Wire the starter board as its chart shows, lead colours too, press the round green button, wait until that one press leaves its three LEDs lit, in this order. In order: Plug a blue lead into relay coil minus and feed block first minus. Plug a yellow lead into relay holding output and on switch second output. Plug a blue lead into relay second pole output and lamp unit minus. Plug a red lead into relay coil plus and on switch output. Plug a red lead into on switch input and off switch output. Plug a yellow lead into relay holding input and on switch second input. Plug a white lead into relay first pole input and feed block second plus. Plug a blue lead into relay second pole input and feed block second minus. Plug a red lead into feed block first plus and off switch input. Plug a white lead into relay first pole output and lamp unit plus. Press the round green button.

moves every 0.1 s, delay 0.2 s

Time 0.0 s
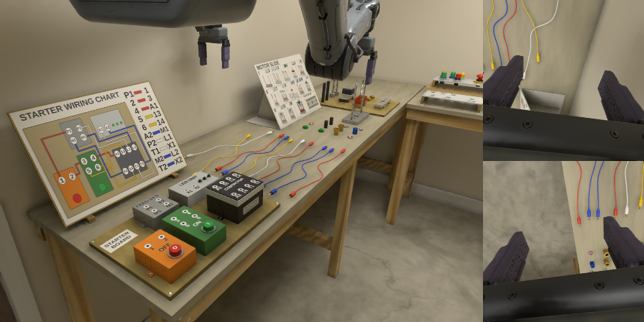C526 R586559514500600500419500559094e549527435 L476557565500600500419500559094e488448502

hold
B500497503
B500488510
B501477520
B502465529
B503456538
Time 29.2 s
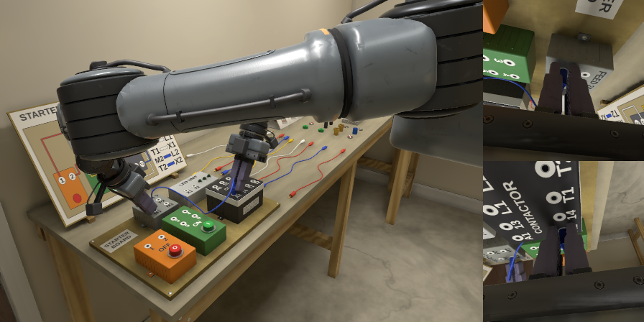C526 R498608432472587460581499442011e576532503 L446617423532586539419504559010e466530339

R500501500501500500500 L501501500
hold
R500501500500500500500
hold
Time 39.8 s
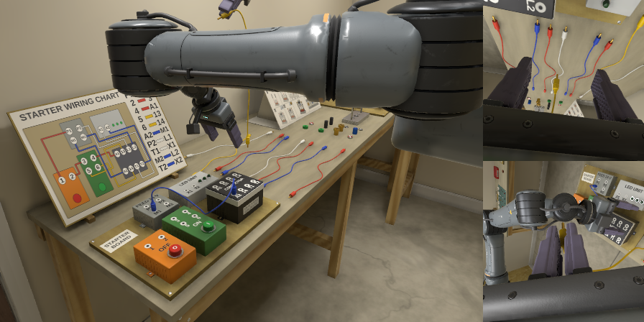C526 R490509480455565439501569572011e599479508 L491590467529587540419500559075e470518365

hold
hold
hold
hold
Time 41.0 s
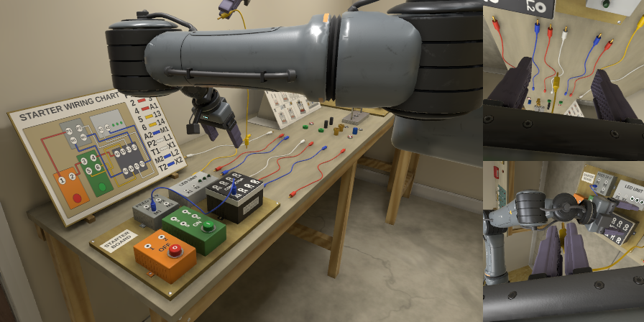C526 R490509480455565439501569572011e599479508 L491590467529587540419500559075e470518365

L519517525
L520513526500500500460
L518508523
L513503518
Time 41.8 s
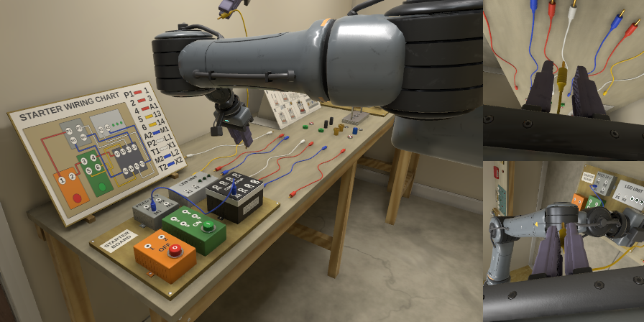C526 R490509480455565439501569572011e599479508 L504598484530587539419501559027e480523383

hold
hold
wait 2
R501505498498504496500 L499492497
R503512496496510491500 L498482493
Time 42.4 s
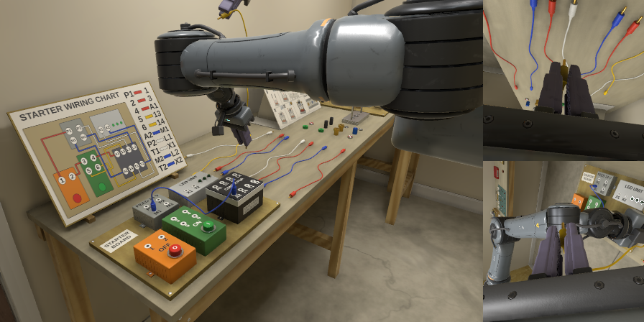C526 R490509480455565439501569572011e599479508 L504598484530587539419501559010e481523384

R504521493493517484500 L496468488e489479488
R506528491490523477500 L495458483
R506532489488527474500 L493456477
R507534488488529473500 L492461471
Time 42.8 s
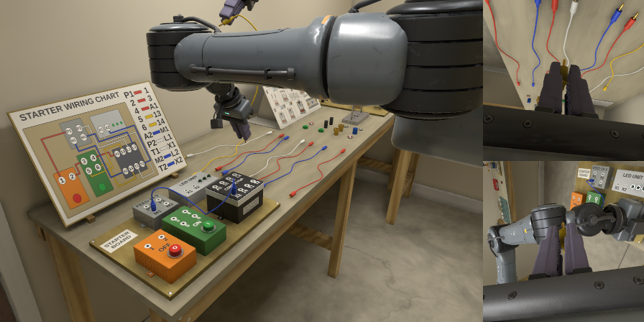C526 R491516477456568442528572564011e599483510 L503587481529587540419500559010e476515378

R507535488489530473500 L489472461
R507534488489531474500e496514503 L486484451
R507534487489533474500e495513502 L484493444
R508534488490533475500e495514502 L483497442
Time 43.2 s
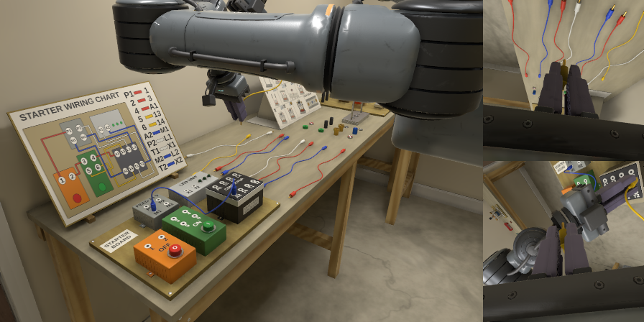C526 R494531472460576448576558527011e597491512 L499572465529587540419500559010e469510361

R508535488491533476500e494515502 L482498440
R507534488491534477500e493515501 L483498440500501500500
R506531489492532479500 L483498440
R506527491493527482500 L483498441
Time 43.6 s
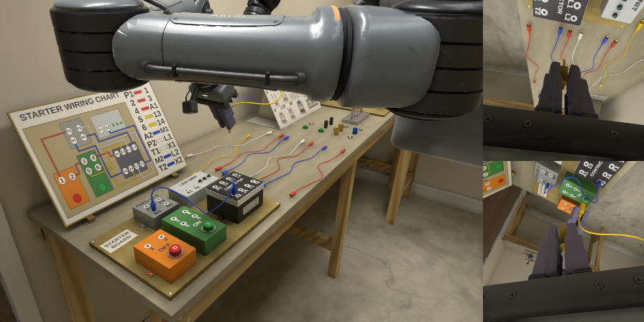C526 R498546467465583455593526475011e595497512 L491570439529587540419500559010e464511335

R504517494496518488500 L483498443e509498443
R502509497498510493500 L485499448500500500500e511498447
R501503499499505497500 L489499461e511499461
L493500476e507498476
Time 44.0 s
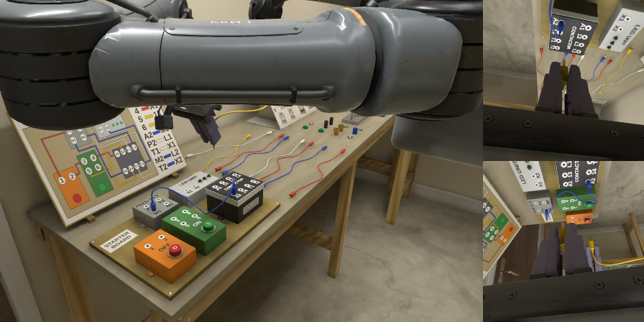C526 R500556463470586460583503444011e592501512 L485569416529587540419500559010e466511315

R500500501 L497500489e503498489
L498499497e500500497
hold
hold
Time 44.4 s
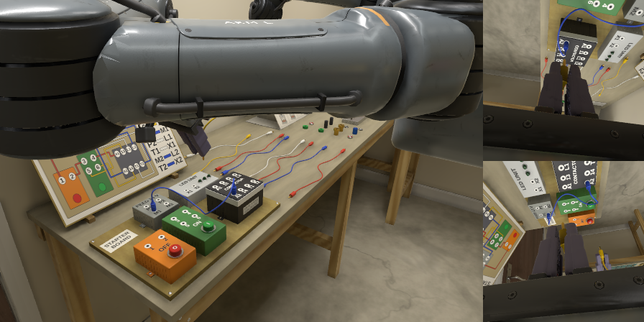C526 R500557463470587460580500441011e592501512 L482569404529587540419500559010e470510303

hold
hold
hold
R500505493 L498502503
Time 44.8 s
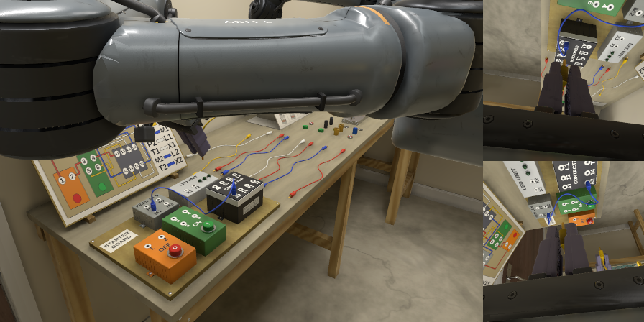C526 R500557463470587460581500441011e592501512 L481569404529587540419500559010e470510303

R501511485 L496504508
R503520474 L492506514
R503528466 L488509518
R503535462 L488515519
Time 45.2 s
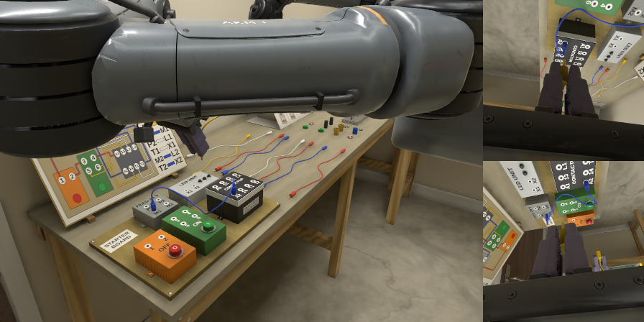C526 R500560458470587460581500441011e590504512 L480570406529587540420500559010e469511306

R503537465 L489522518501499500500
R503539473e489519496 L492534514
R502541481 L494545510500500500500
R501541489500500499500 L497551506
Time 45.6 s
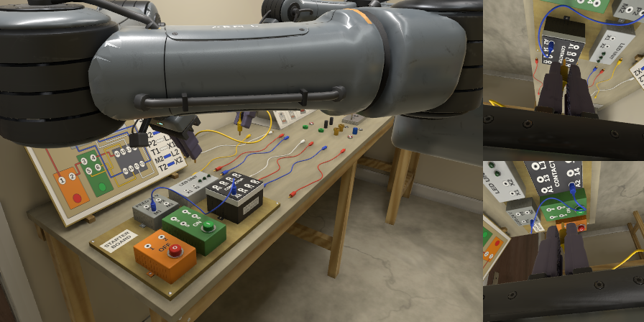C526 R502576443471587460581500441011e584513510 L475578415529587540419500559010e466515314

R501539493 L498551504e500518508
R501536496500500500500 L499545502
R500531498 L500536501
R500523499 L499525500
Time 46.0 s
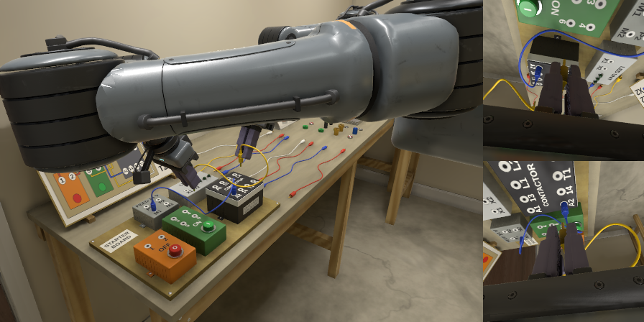C526 R502594438471587460581499441011e582523508 L474600417530587540419500559010e466524319

R500513499 L499514499
R500506501 L500506500
hold
hold
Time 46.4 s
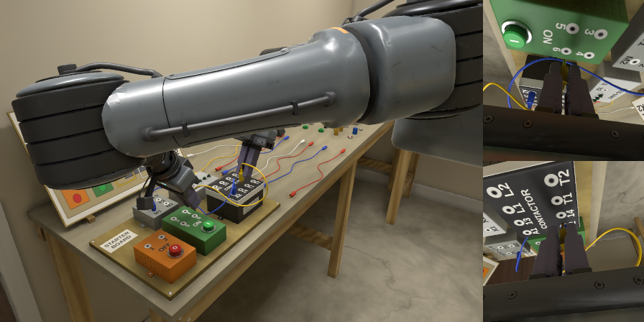C526 R502602437471587460581500441011e582527507 L473610417530587540419500559010e466527319

hold
R497501497
R494504496
R496506497
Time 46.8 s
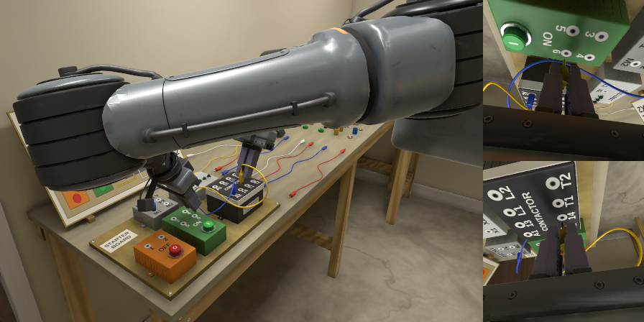C526 R502603438471587460581500441011e581527507 L474610417530587540419500559010e466527320

R499506499
R502504501 L500500500
R504501502
R505500502
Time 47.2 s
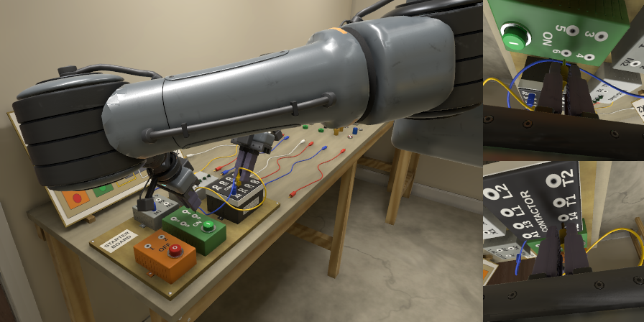C526 R501605437471587460581500441011e581528506 L474610417530587540419500559010e466527320

R505500502
R505500502e504496503
R505500502
R503499501
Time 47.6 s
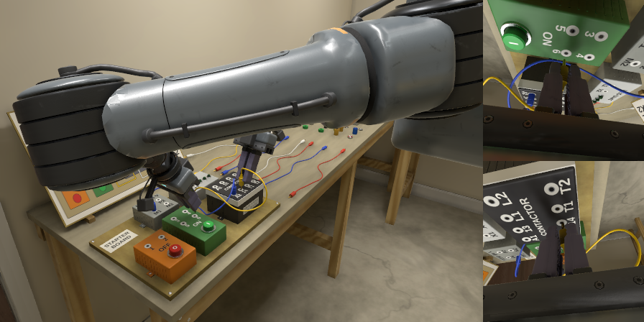C526 R503605438471587460581500441011e582528507 L474610417530587540419500559010e466527320

R500498500
R498497499
R496496499
R495495498
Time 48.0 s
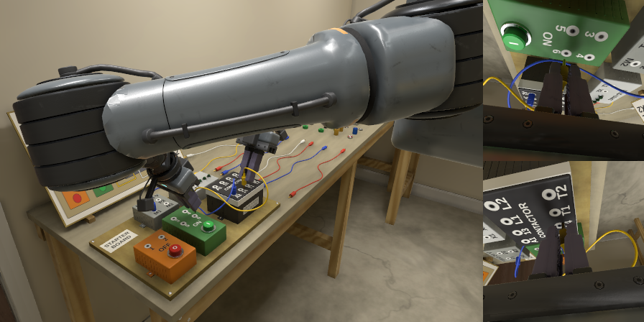C526 R504605438471587460581500441011e583527507 L474610417530587540419500559010e466527320

R495495498
R497497499
hold
hold
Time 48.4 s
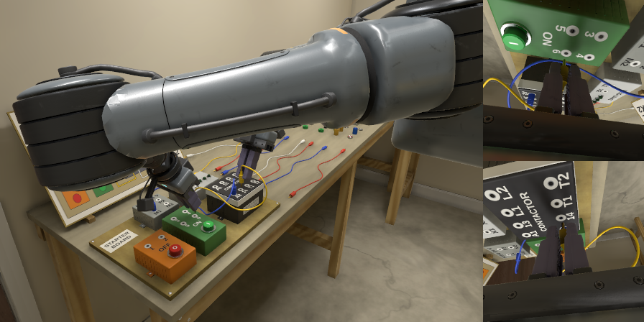C526 R502603437471587460581500441011e581526507 L474610417530587540419500559010e466527320

R498503499
R497505498
R499506498
R500506500
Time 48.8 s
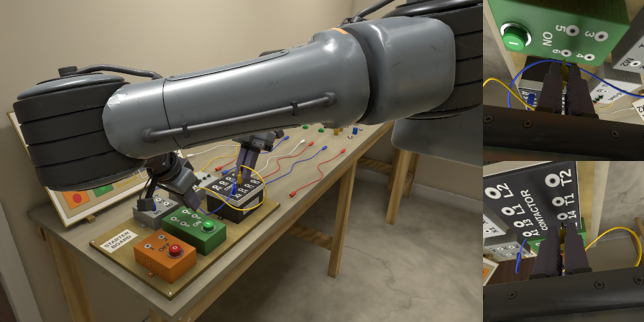C526 R501604437471587460581500441011e581527506 L474610417530587540419500559010e466527320

R502504502
R504501503
R505500504
R504500505
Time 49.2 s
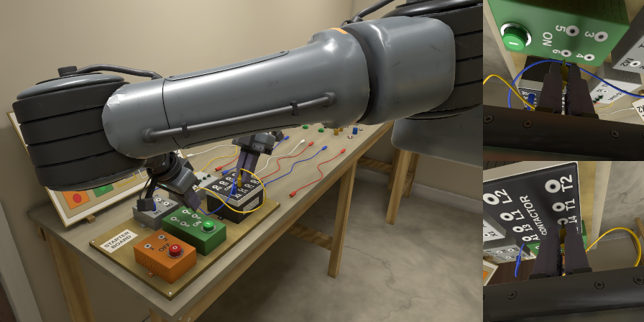C526 R502605437471587460581500441011e581528507 L474610417530587540419500559010e466527320

R505500505
R505500504
hold
R500498501
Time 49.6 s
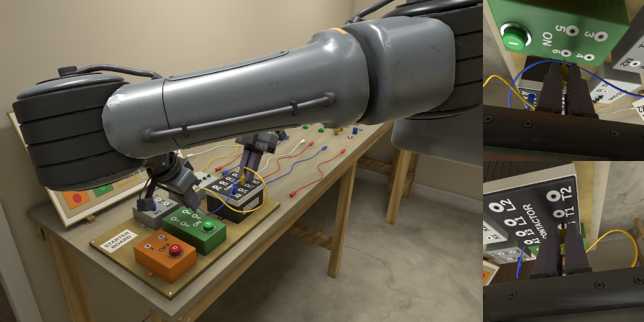C526 R504605439471587460581500441011e583528508 L474610417530587540419500559010e466527320

R498497499
R496496496
R495496494
R494496495
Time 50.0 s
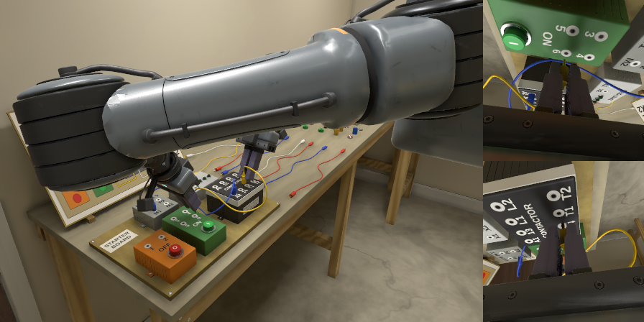C526 R503604439471587460581500441011e583527508 L474610417530587540419500559010e466527320

R496497497
hold
hold
hold
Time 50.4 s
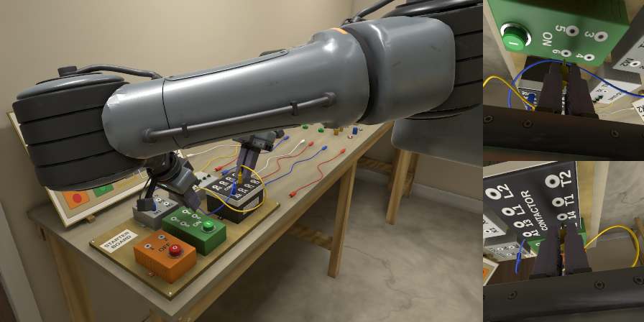C526 R502603437471587460581500441011e581527507 L474610417530587540419500559010e466527320

R500503500 L499503500
R500507500 L499506500
R501507500 L500507500
R501506500 L500506500
R501505500 L500505499
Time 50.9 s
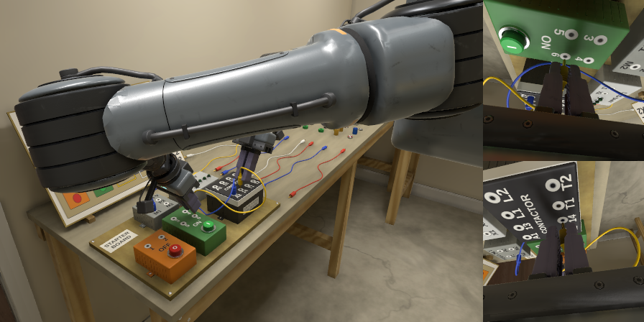C526 R502605437471587460581500441011e581528506 L473612417530587540419500559010e467528320

R501504500 L500505499
R501504500
R501503500
R501502500501500499500
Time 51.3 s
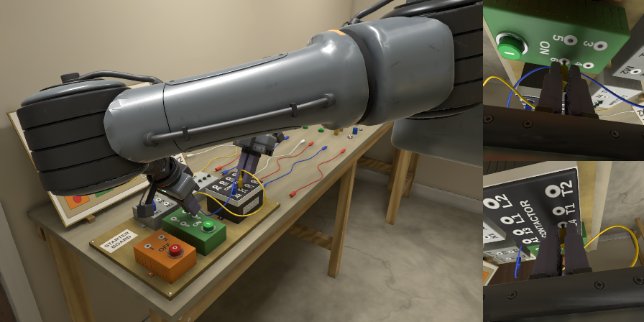C526 R502606437471587460581500441011e582529506 L473614417530586540419500559010e467529320

hold
hold
R501505500500500499500 L501505499499500500500
R502508500 L501508498
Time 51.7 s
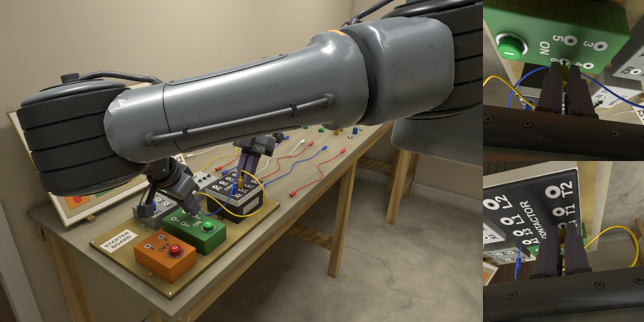C526 R502606437471587460581500441011e581529506 L473614417530586541419500559010e467529320

R503509500501500498500 L502510497498500500500
R505512501 L503512496
R506513501502500497500 L503513495497499500500
R506512501 L504513494
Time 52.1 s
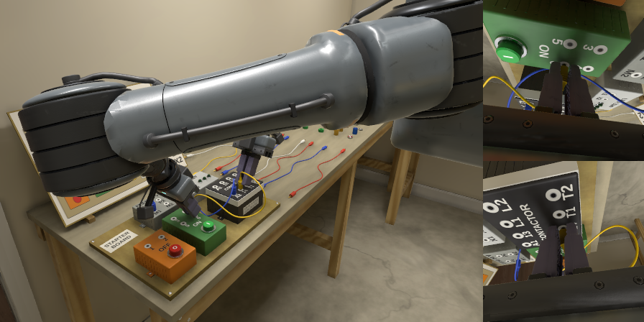C526 R502608437472587460581499441011e581530506 L473615417530586540420501559010e467529320

R506511501
L503510495
R503507500501500499500e497497499 L502506498498500500500
R501503500500500500500e499498500 L501502500500500501500
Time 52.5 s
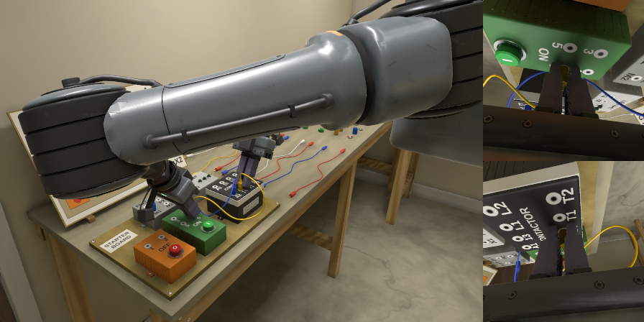C526 R502608437472587460581499441011e581530506 L473616417530586540419501559010e467530320

R500502500500500500500 L500501501
hold
L500501501500500500500
hold
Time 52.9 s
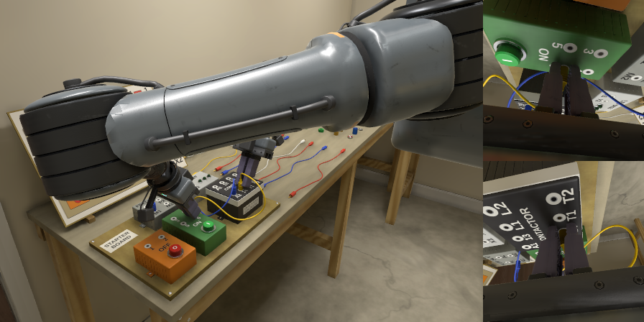C526 R502608437471587460581499441011e581529506 L473616417530586540419500559010e467530320

R500500500 L500500500
hold
hold
hold
R500500500500500500510 L500500500500500500510
R500500500500500500507 L500500500500500500507
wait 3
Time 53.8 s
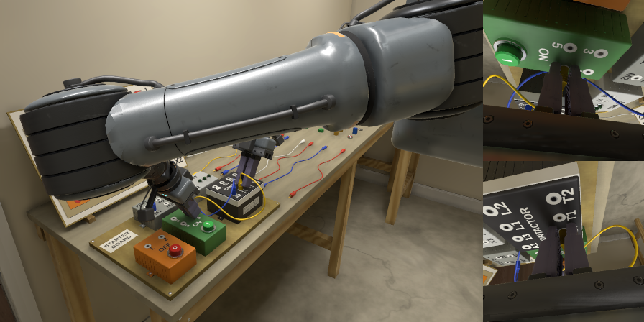C526 R502608437472587460581499441011e581529506 L473616417530586541419500559020e467530320

hold
hold
R500500501
R501499501 L499499500
R503494503 L497493497
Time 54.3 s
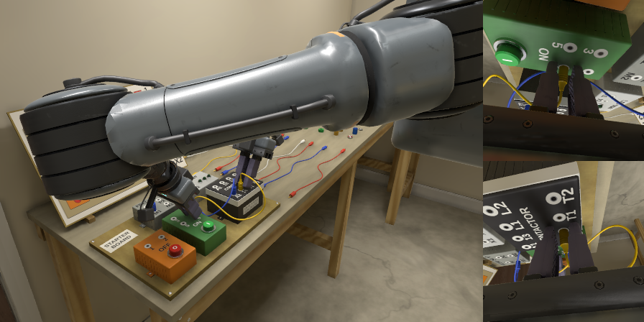C526 R502608437472587460581499441018e581529506 L473616417530586541419500559017e467530320

R505486507500500501505 L495485494
R506477510501497503500 L494475492
R507470511502491505500 L494466492
R505464512505482510500 L495456493
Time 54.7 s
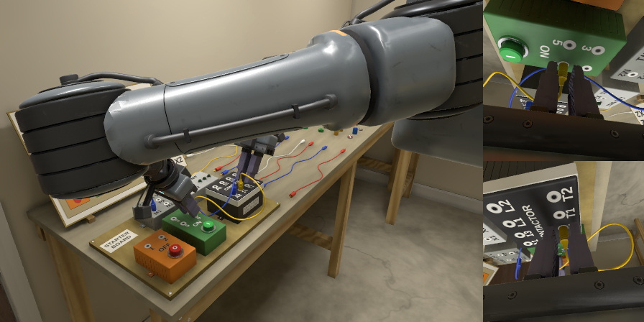C526 R503605439471587460581500441018e583528508 L472612416530587540419500559017e467528318

R505463512508474515500 L497447497
R504469514510469519500 L499443500
R505479516511467521500e522483509 L501443500500501500540e499474497
R506490519511466521500e523487508 L504452503500501500540
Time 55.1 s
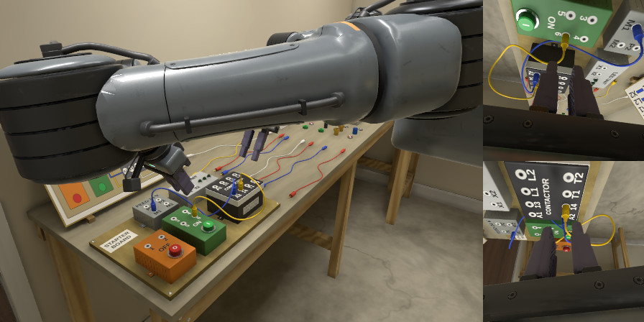C526 R506588445467585458593521470023e593517513 L470590413529586541419500559017e467518313

R507498522512466522500 L506465506500500499540
R508502523513466523500 L511480510500500499540
R508503522513467523500 L514492513500500500540
R507506523513467523500 L515499514500500500540
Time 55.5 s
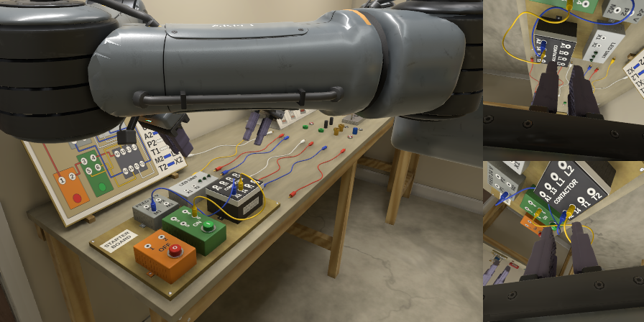C526 R509585454462581455582552524023e603514516 L472571415530586541419500559026e466511314

R507509522514467523500 L515500514500500500528
R507515521515469524500 L515500514
R506521520515469525500e515503501 L515500514
R506524518516469525500 L515500514
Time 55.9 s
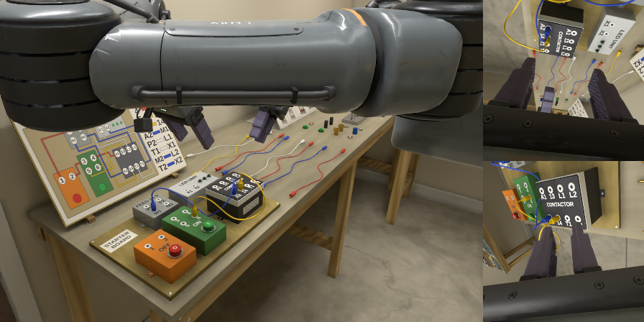C526 R512588464458576451536564568023e613515518 L478570421529586541419500559075e465512319

R505525518516470526500 L515500514500501500500
R505530516516471526500 L515500513
R505535514517471526500 L515500513
R503539511517473525500 L512500511
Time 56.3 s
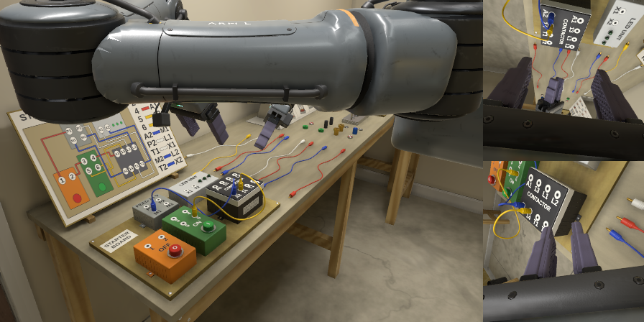C526 R514597471453571448484551584023e616517518 L484570426530586541419500559075e465512324

R502542508517475524500 L509500508
R502535505513481519500 L505500505
R501523503509487513500
R500512502505493507500 L500500501
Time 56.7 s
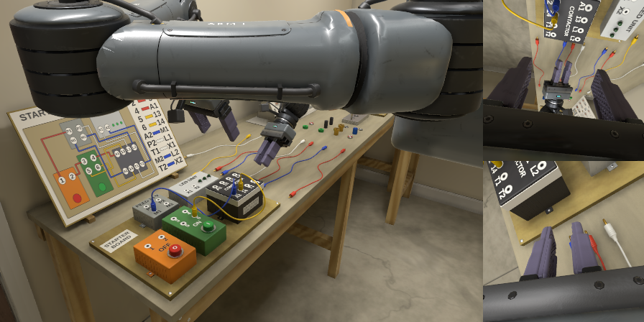C526 R516616476449566445433510574023e614525517 L490570431530586540420500560075e464512330

hold
hold
hold
hold
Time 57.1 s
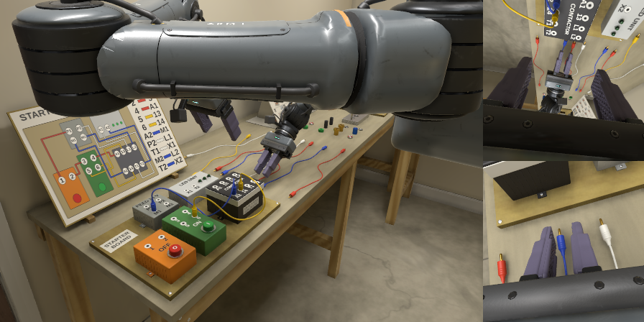C526 R516621477448564444427500568023e613527517 L490570432530586540420500560075e464512330

R500503498498500502500
R501507497495499505500
R503511495493498506500
R502513495492497507500
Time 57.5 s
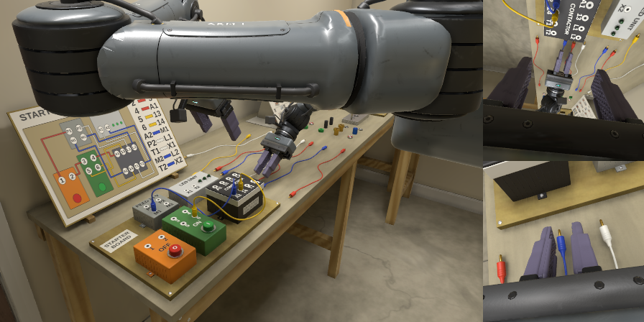C526 R516622477447562442426500568023e613528517 L490570432530586540420500560075e464512330

R501513496494498506500
R501511497496499503500
R501508499
R500506501500500501500
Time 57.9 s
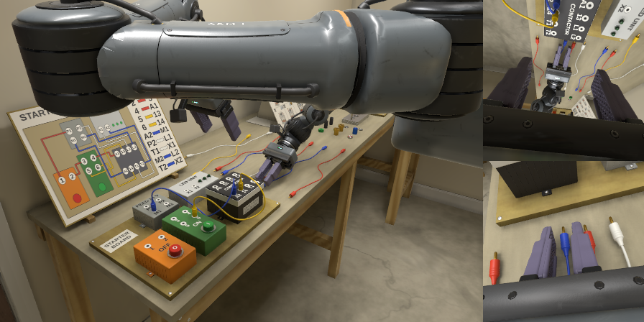C526 R517628475444550434424500565023e613537514 L490570432530586540420500560075e464512330

R500503500
R500501500
R500501500500500500478
hold
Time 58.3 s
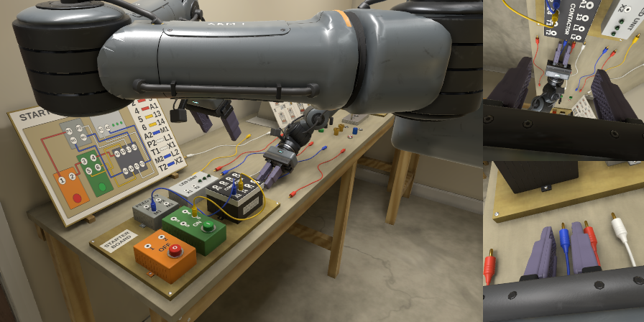C526 R517629475443550434424500565023e612538514 L490570432530586540420500560075e464512330

hold
hold
hold
hold
hold
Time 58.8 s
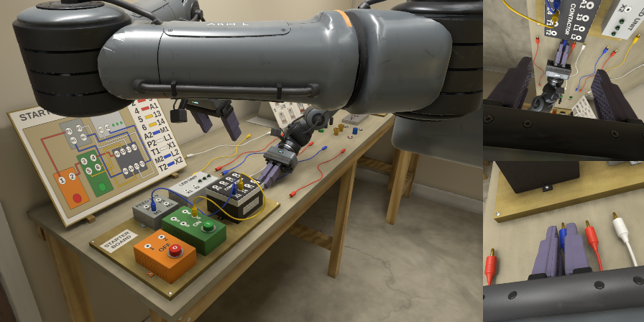C526 R517629475444550434424500565011e612538514 L490570432530586540420500560075e464512330

hold
R500495500502500498500
R499487500502501496500
R498472500501502494500e505477506
R496459500499504491500e508470507
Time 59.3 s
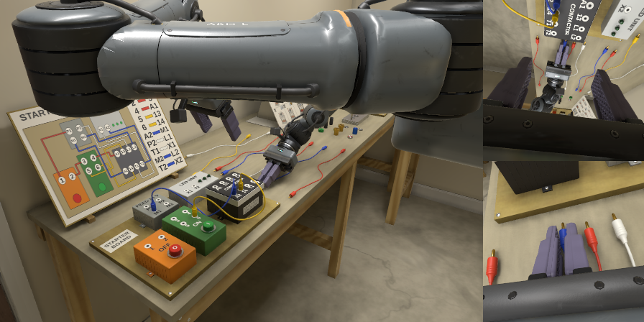C526 R517627475445552435424501566011e613535515 L490570432530586540420500560075e464512330

R493449499496508487500e508469507
R491444497492511485500e509472505 Le501498500
R489441496489513483500e507474503
R487441496488514481500
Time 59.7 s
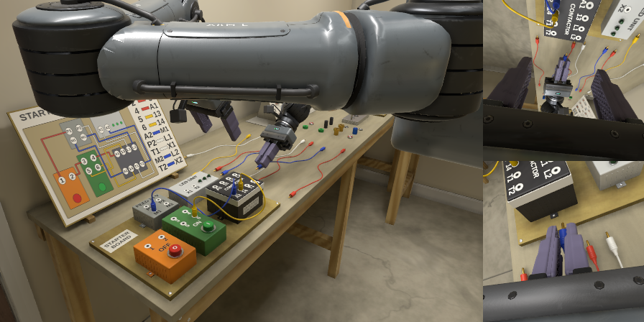C526 R515609474447558438432515572011e616525517 L490570432530586540420500559075e464513330

R487441497487515480500
R487441496487516481500
R487441496488516481500
R487442496488515481500 L501500501
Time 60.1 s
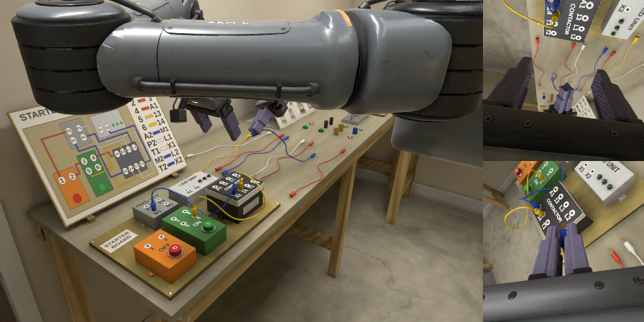C526 R509579473450562439462548579011e617512518 L490570432530586540420500560075e464512330

R489447496489513483500e491477499 L503501506
R491453497491511486500 L507502512
R494461498494508490500 L512503522
R496469499496505494500 L517504530
